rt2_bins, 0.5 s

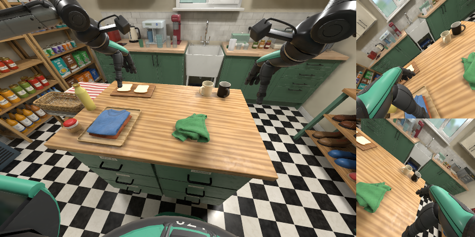R 470 -180 1210, 0 1 -100, 100 0 0, 96, tips 15 -12 123, 21 106 124, 4 106 125, -13 107 122, -28 104 102. L 500 273 1212, 0 0 -100, -100 0 0, 96, tips 15 12 123, 21 -106 124, 4 -106 125, -13 -107 122, -28 -104 102. Base. Head 9 43. Camera 95 13 1418, 70 11 -70, 15 -99 0

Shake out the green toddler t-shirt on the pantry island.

0 145 139 103 128 128 134 52 128 140 129 128 115 129 128 116 128 128 116 128 128 121 131 124 109 102 128 128 115 52 128 116 129 128 141 129 128 140 128 128 141 128 128 135 131 128 128 128 128 128
